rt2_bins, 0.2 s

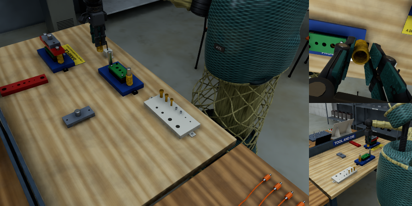R 606 -400 1009, 1 -1 -100, -19 -98 1, 28. Base. Camera 1162 624 1632, -50 -56 -67, -75 66 1

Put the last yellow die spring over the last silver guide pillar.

0 108 136 134 128 128 128 255 128 128 128
